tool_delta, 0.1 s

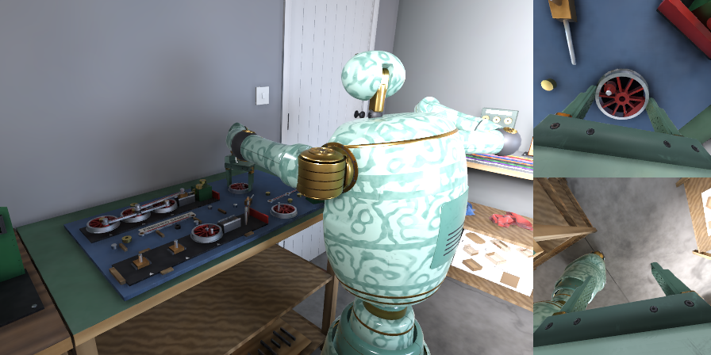R 623 376 1293, 0 100 2, 88 -1 48, 98. L -102 476 1239, 0 100 -1, -90 0 43, 86. Base. Camera 508, 0 33 94, 100 -1 0

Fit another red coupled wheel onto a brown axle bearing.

R500500500 L509500473500500500486 B500500500
